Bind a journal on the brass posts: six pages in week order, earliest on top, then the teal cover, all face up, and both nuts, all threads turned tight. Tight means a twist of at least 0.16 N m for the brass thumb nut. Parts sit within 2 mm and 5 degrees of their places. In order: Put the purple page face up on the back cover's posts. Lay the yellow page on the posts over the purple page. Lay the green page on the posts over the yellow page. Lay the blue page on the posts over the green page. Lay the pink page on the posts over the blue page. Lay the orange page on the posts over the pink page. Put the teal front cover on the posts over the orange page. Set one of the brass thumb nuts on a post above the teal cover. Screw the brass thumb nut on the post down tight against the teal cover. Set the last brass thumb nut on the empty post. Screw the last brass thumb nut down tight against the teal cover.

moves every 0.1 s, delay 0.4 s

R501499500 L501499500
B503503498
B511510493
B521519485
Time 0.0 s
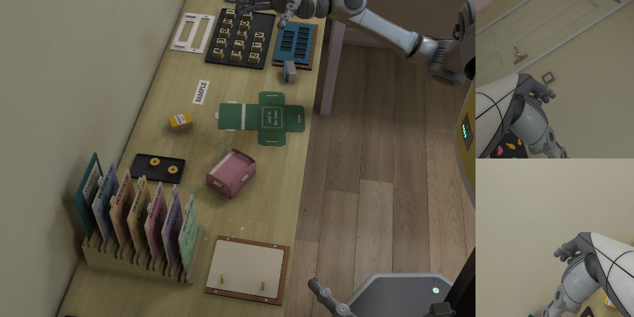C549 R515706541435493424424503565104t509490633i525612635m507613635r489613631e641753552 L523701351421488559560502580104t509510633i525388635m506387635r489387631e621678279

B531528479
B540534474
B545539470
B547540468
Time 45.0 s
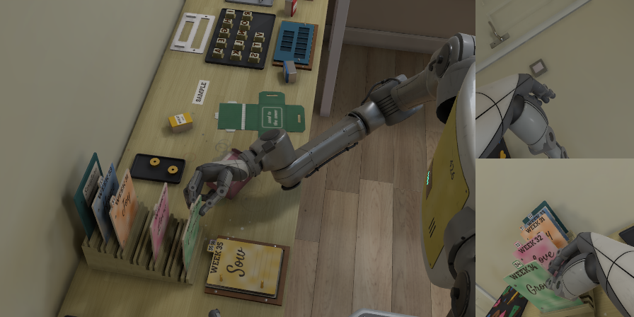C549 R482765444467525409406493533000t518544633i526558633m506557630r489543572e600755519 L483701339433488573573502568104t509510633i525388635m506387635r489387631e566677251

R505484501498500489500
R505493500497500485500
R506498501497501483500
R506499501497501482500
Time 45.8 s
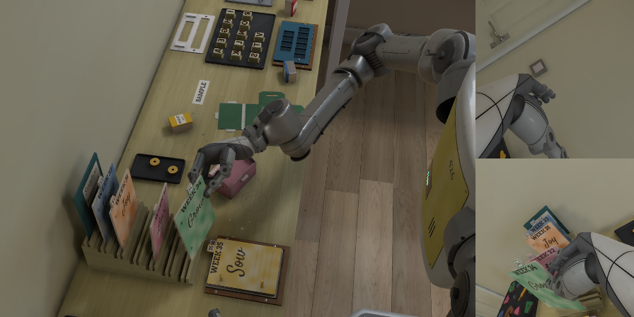C549 R485750444472528408408519534000t518544633i526558633m506557630r489543572e588732539 L483701339433488573573502568104t509510633i525388635m506387635r489387631e566677251

R506499501497501481500
R506499501497500481500
R507500500498500482500
R507501500498500482500
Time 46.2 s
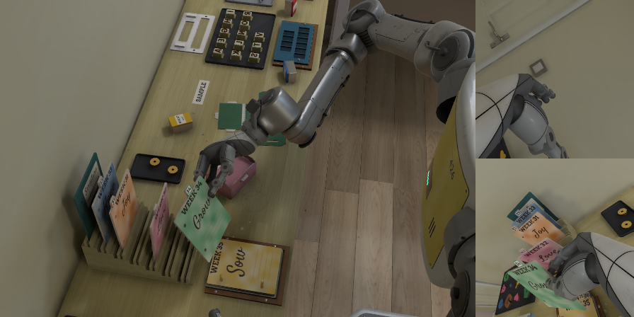C549 R487750444478530407415541533000t518544633i526558633m506557630r489543572e581719545 L483701340433488573573502568104t509510633i525388635m506387635r489387631e566677251

R508503501497500481500e480464502
R508505501497501481500e480466500
R508508501498501482500e481471498
R509510500498500482500e483477497
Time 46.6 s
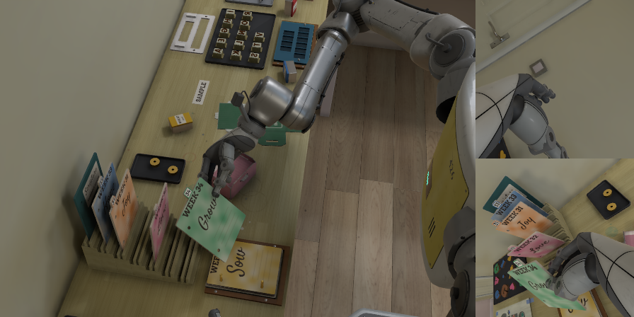C549 R490750444485531406430564532000t518544633i526558633m506557630r489543572e574705548 L483701340433488573573502568104t509510633i525388635m506387635r489387631e566677251

R511512501497500482500e485482496
R512515501497500482500e484486494
R513518501497500481500e483488493
R514520500498500481500
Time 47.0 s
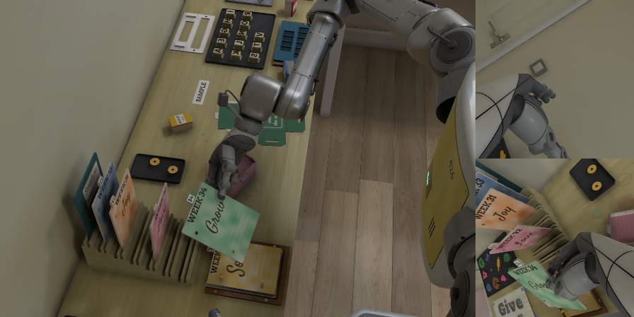C549 R493753444493529405453583529000t518544633i526558633m506557630r489543572e567693548 L483701339433488573573502568104t509510633i525388635m506387635r489387631e566677251

R514520500498500483500
R513520500498501485500
R511516500498501489500
R509511500499500493500
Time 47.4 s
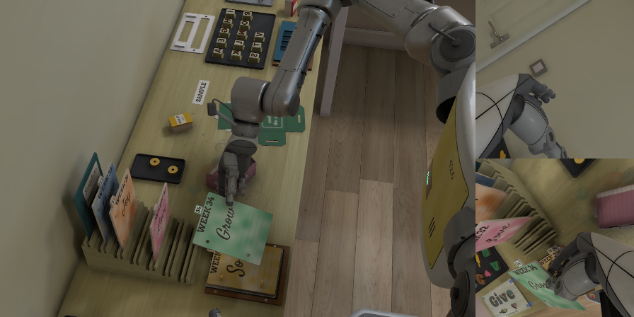C549 R498760444500525403478594524000t518544633i526558633m506557630r489543572e561686547 L483701340433488573573502568104t509510633i525388635m506387635r489387631e566677251

R505505501500499496500
hold
hold
R500502499499500500500
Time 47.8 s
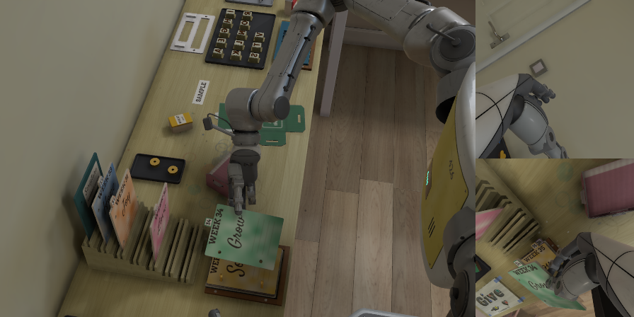C549 R503768444503522402497598522000t518544633i526558633m506557630r489543572e558688544 L483701339433488573573502568104t509510633i525388635m506387635r489387631e566677251

R500506497497500500500
R499511494495499499500
R499514492494499499500
R498513490495499499500
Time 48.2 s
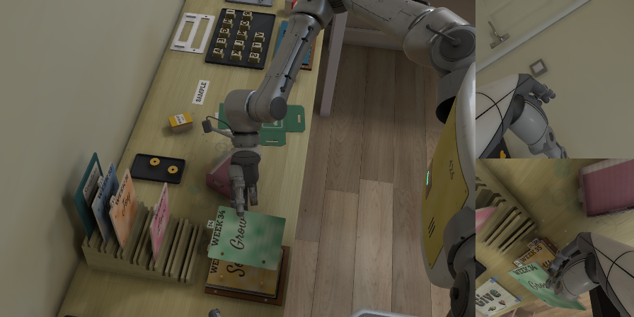C549 R504769444504522402499598521000t518544633i526558633m506557630r489543572e557689544 L483701339433488573573502568104t509510633i525388635m506387635r489387631e566677251

R499511489497499499500
R500508491
R500507495
R501505498
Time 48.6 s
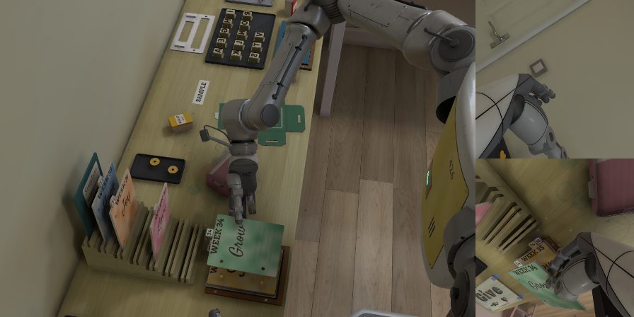C549 R503773442506515401500599515000t518544633i526558633m506557630r489543572e556695542 L483701339433488573573502568104t509510633i525388635m506387635r489387631e566677251

R501505500
R501504500
R501503499
R500502499
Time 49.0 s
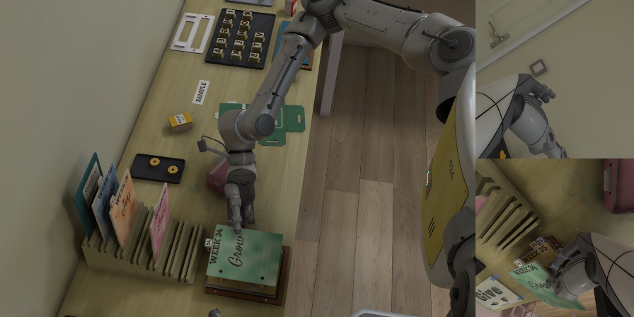C549 R503777438507512401501599512000t518544633i526558633m506557630r489543572e554700540 L483701339433488573573502568104t509510633i525388635m506387635r489387631e566677251

R500502499
R501501499
R503501500
R502501501
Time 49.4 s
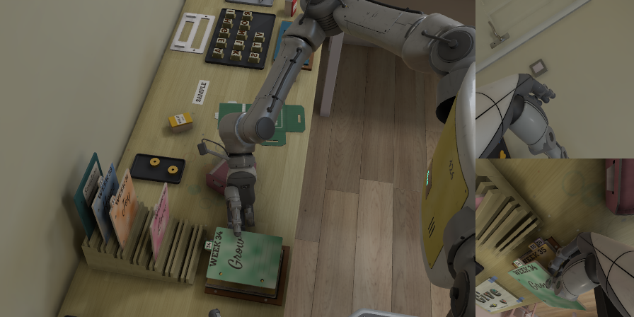C549 R503779437507513401501599513000t518544633i526558633m506557630r489543572e554701539 L483701339433488573573502568104t509510633i525388635m506387635r489387631e566677251

R501501502
R500501501
R500501500e496498498
R500501500505500499500e489490496
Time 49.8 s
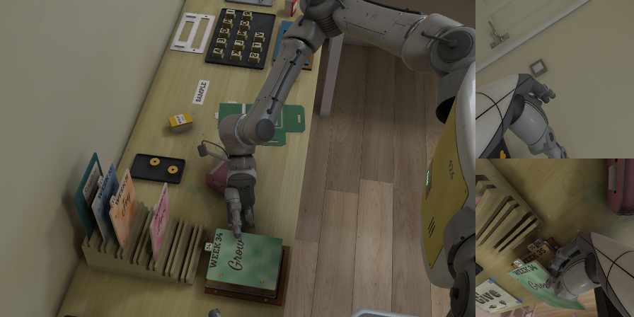C549 R503780437507513401501599513000t518544633i526558633m506557630r489543572e554702539 L483701339433488573573502568104t509510633i525388635m506387635r489387631e566677251

R500501500511500498500
R501502499515500497500
R502503499517500497500
R501503499518500497500
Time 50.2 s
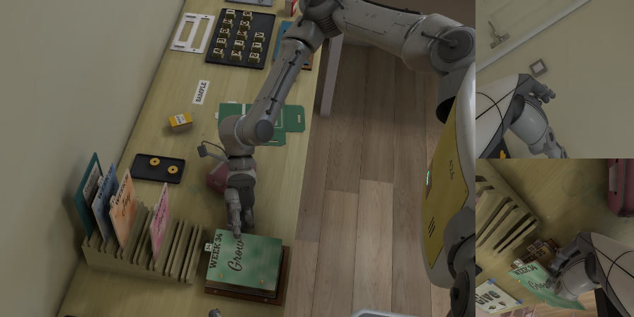C549 R502781437507513401501599513000t518544633i526558633m506557630r489543572e553702538 L483701339433488573573502568104t509510633i525388635m506387635r489387631e566677251

R501503499517500497500
R501502500511500499500
R501500500
hold
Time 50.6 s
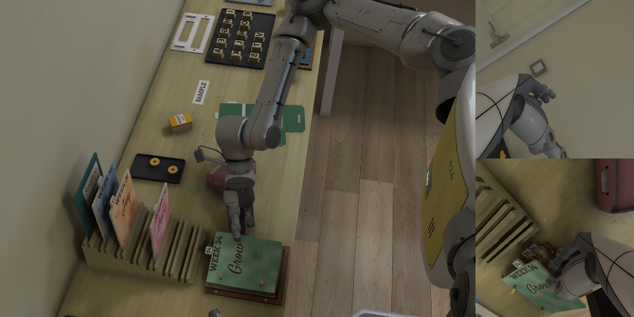C549 R502783437508534406505594535000t518544633i526558633m506557630r489543572e546695535 L483701339433488573573502568104t509510633i525388635m506387635r489387631e566677251

hold
R501500502t505526487i497487494m499489493
R501500503t502509497i499496498m500496498
R502498505503500499500t500499500i500501500m501500500
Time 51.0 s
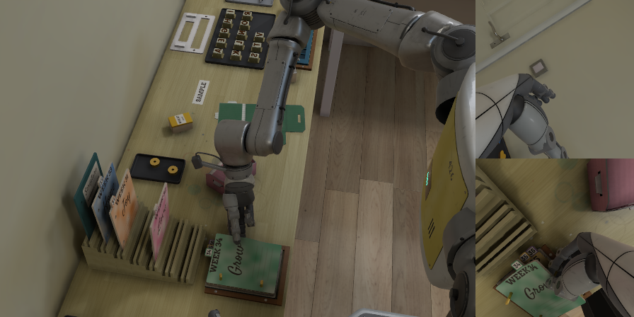C549 R502784437508546412506588547000t518544633i526558633m506557631r489543572e541692532 L483701339433488573573502568104t509510633i525388635m506387635r489387631e566677251

R502497508505500499500m502501500
R503496511507500499500i500501500
R504495514507500499500t500501499i500501500m500500499
R504492516507500500500
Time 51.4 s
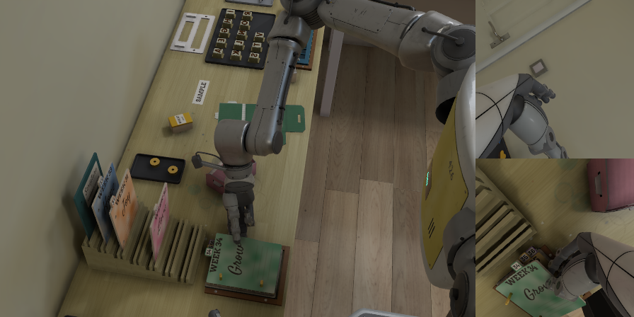C549 R502784438508546412507588547000t517543633i526558633m505558631r489543572e541692532 L483701339433488573573502568104t509510633i525388635m506387635r489387631e566677251

R504487518507499503500t499496500i500502501m500503502
R502478520504498508500t499495501i500503501m500504503
R499471520501496514500i500503501m501504503e522478520
R492471517499495517500i500503501m501503502
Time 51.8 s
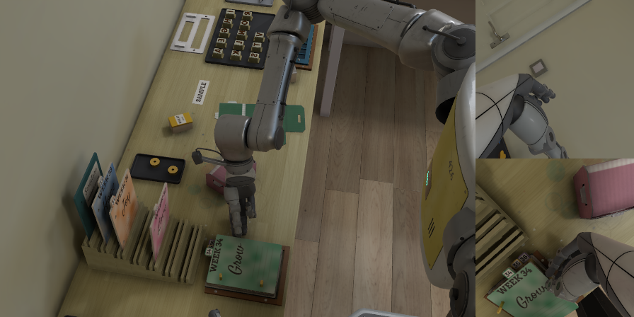C549 R503783442509554417508583555001t517542633i526560633m506559631r489543572e541688532 L483701339433488573574502568104t509510633i525388635m506387635r489387631e566677251

R484475513498495518500
R477481510498496518500m500501501
R473485508498496518500
R472486507499496518500
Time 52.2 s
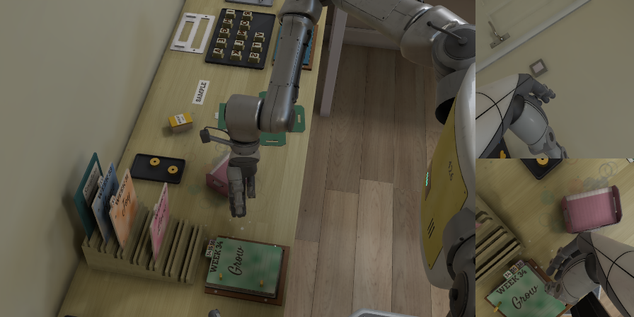C549 R503775450505559420497580559009t516538634i526562634m506563633r489543572e547681538 L483701339433488573574502568104t509510633i525388635m506387635r489387631e566677251

R472486507499495519500t500499500
R472486506498495519500
R472487506498496519500
R471489506498496519500
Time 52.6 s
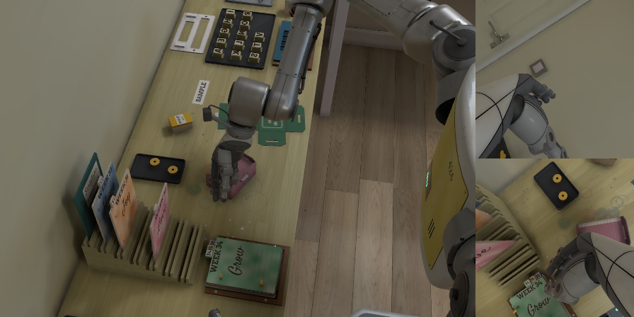C549 R492766455494557418469577556011t516537634i526564635m507565635r489543572e554679543 L483701339433488573573502568104t509510633i525388635m506387635r489387631e566677251

R471489506498496519500e509526501
R471490506498496519500e509529500
R471491506498496519500
R471492505497496519500
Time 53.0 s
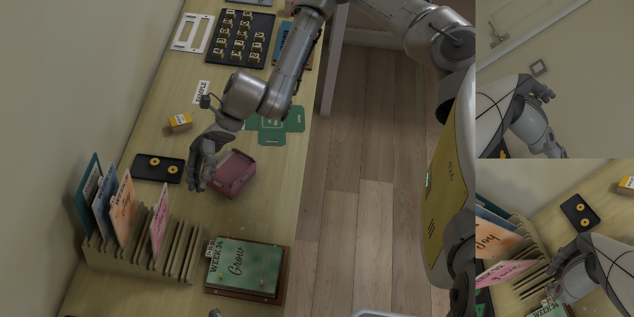C549 R479760457485553417446566552012t516536634i526564635m507565635r489543572e558684545 L483701339433488573574502568104t509510633i525388635m506387635r489387631e566677251

R471491505497496519500
R471492505498496519500
R470493505498497519500
R470494504498497519500
